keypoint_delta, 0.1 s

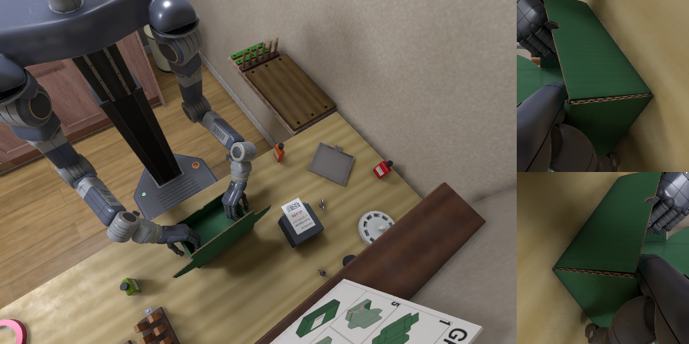R -177 928 132, 32 79 -52, 81 5 58, 30, tips 15 24 124, 21 69 125, 4 69 125, -13 70 122, -27 71 109. L 4 928 269, 44 78 -44, 76 -6 65, 30, tips 15 -24 124, 21 -69 125, 4 -70 126, -12 -70 122, -27 -72 109. Base. Camera 953, 7 90 42, 100 -7 0

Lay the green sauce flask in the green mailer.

R497485506496501497503501503t500500500i500501500m500500500r500500500l500500500 L496485505494500496500499502t500500500i500500500m500500500r500500500l500500500 B500500500
